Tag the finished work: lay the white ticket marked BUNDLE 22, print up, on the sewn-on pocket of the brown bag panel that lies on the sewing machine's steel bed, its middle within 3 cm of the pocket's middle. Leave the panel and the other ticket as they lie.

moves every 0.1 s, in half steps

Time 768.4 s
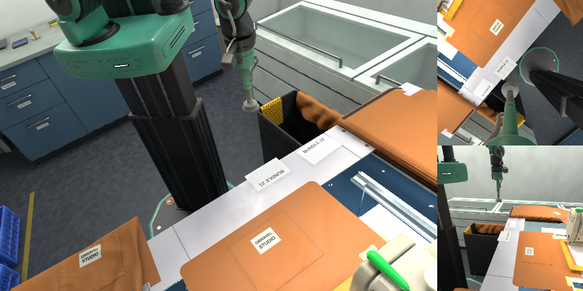C544 R501620401500600500404500527040e456487416

R497498500
R508510501
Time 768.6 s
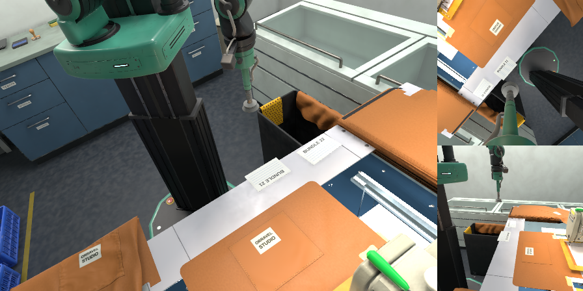C544 R501620401500600500404500527040e456487416

R525526507
R543544511499500498500
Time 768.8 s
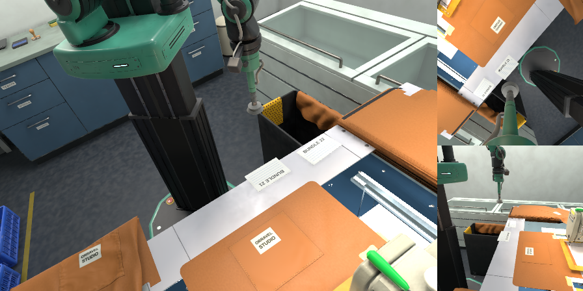C544 R505624402500600500404500527040e459490415

R558558514
R562566516500500497500
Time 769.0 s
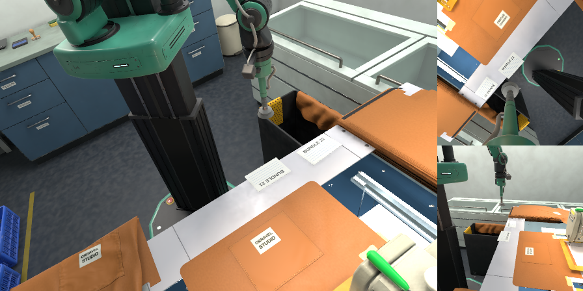C544 R512631404500600499404500527040e465496416

R562568516499500496500
R561570515
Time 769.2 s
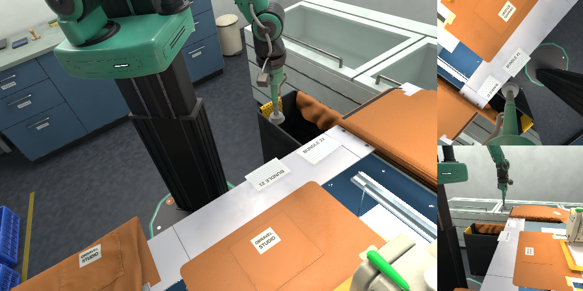C544 R519639406501600499404501527040e470504416

R559572516
R558574514
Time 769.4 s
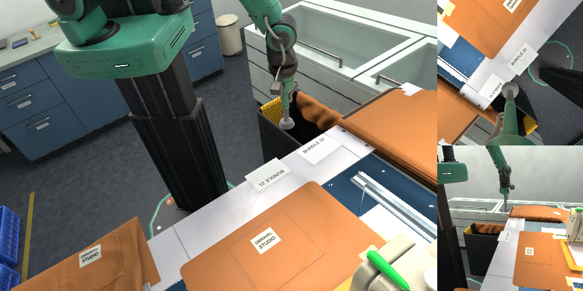C544 R526647407501600499404501527040e476514417

R555574514499500496500
R552578513
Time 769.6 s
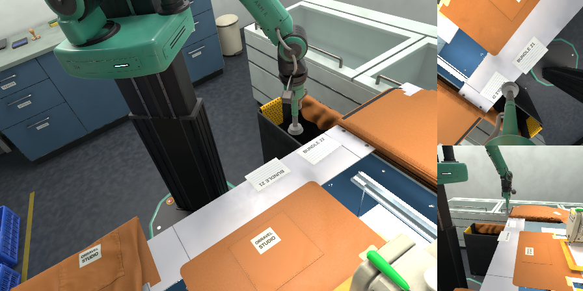C544 R532656409502600499404502527040e480524418

R548580511499500496500
R537574510
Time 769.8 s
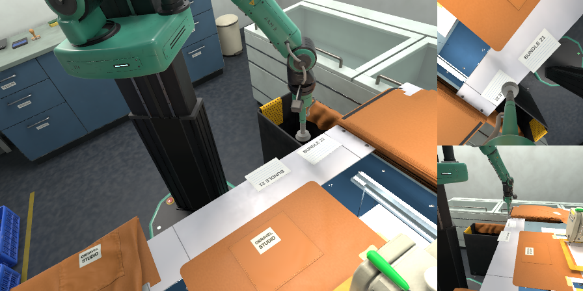C544 R538665410502600498404502527040e482535419

R528564507
R517550502
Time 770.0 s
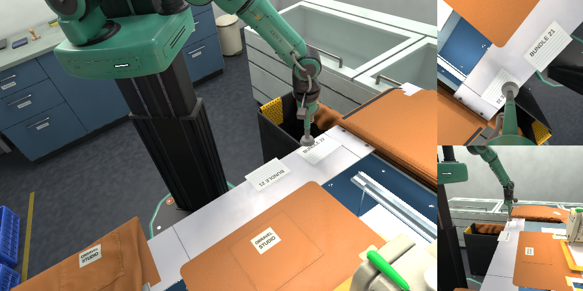C544 R540670411502600498404502527040e483545420

R508538501
R504522499
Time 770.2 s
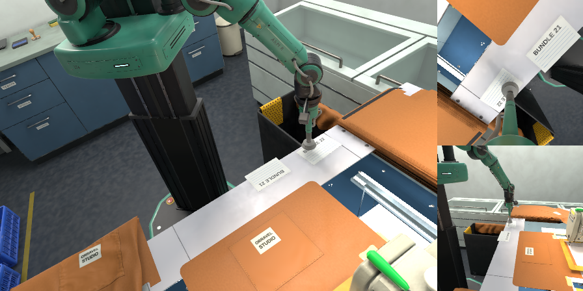C544 R542675411502600498404503527040e483550420

hold
hold
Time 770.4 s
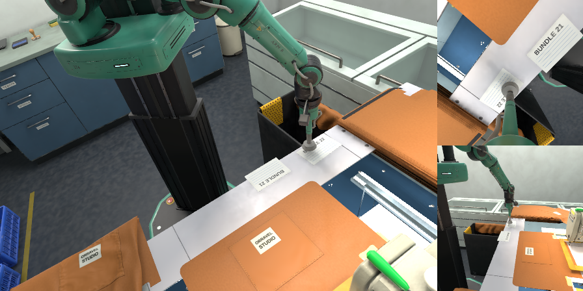C544 R542676411503600498404503527040e483552420

R497498500
hold
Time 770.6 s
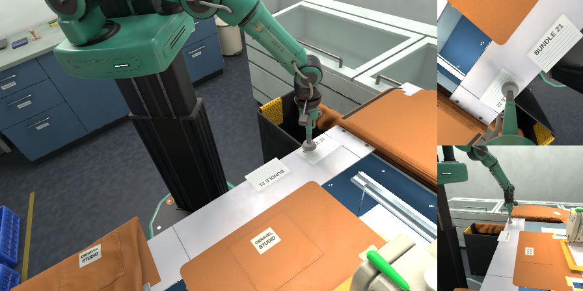C544 R542676411503600498404503527040e483552420

R500508500
R501524502
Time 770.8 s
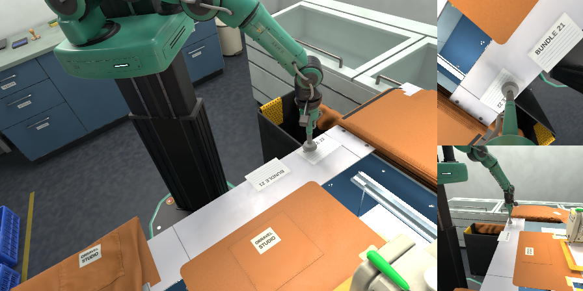C544 R543677411503600498404503527040e483553420

R500532503
R498528501
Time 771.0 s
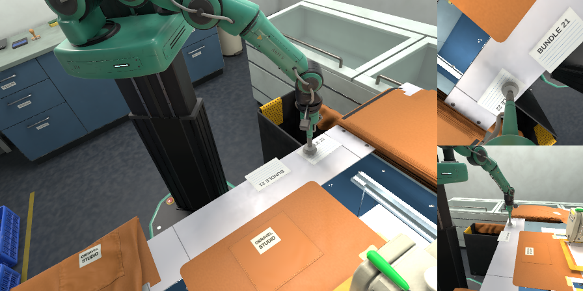C544 R543680412503600498404503527040e482558421

R499520498
R496514498
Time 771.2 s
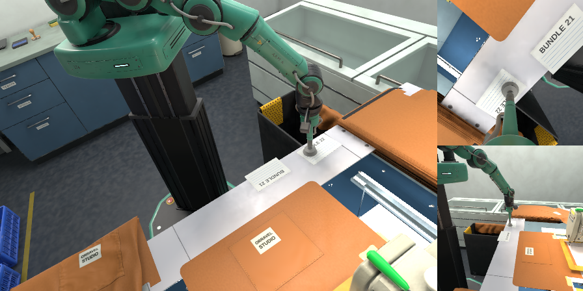C544 R543683412503600498404503527040e482561421

R496508498
hold
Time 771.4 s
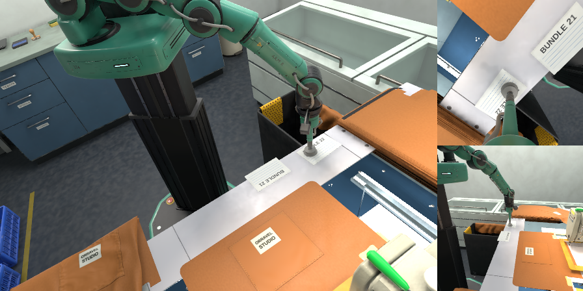C544 R543684412503600498404503527040e481563421

hold
R497500500500500500460
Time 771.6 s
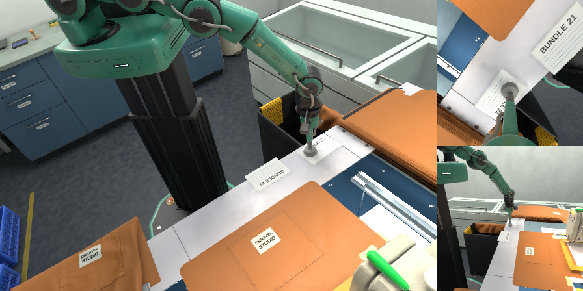C544 R543684412503600498404503527040e481563421

hold
hold
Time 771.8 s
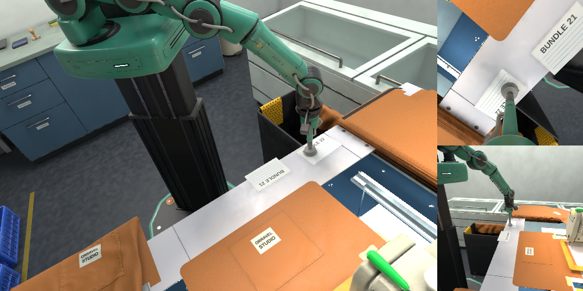C544 R543684412503600498404503527000e481563421

hold
hold
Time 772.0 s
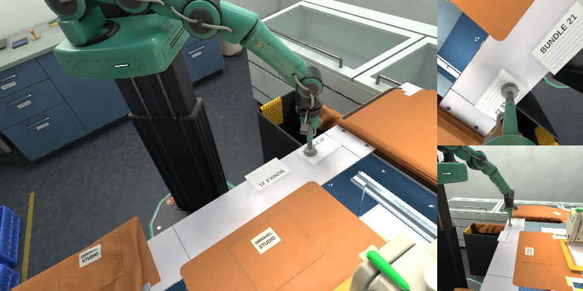C544 R543684412503600498404503527000e481564421

hold
hold
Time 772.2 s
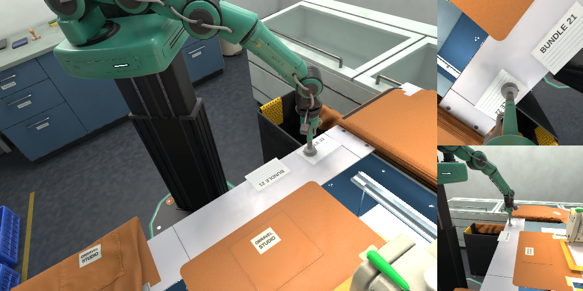C544 R543684412503600498404503527000e481564421

hold
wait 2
R494496499
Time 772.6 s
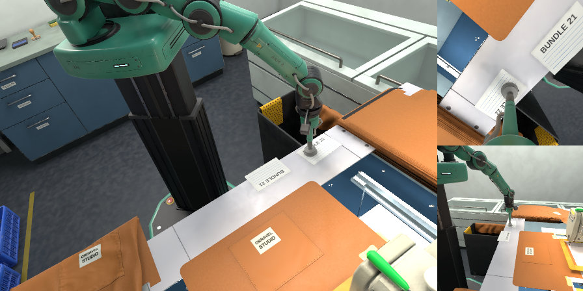C544 R543684412503600498404503527000e481564421

R493496498
R496496498
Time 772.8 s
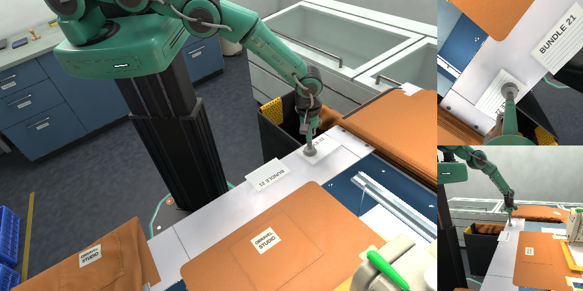C544 R543684411503600498404503527000e481563421

hold
hold
R496484498
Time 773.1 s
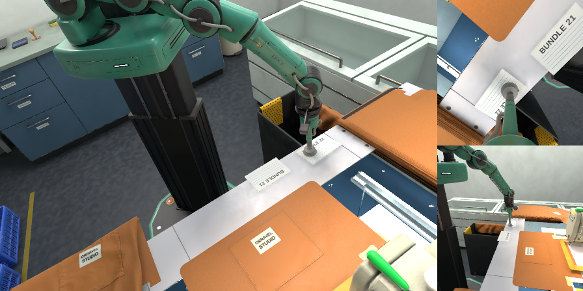C544 R543684412503600498404503527000e481563421

R495468494
R487452480
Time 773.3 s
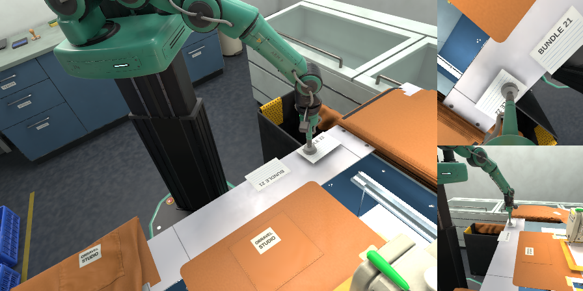C544 R543681411503600498404504527000e482558420

R475448463
R463452440
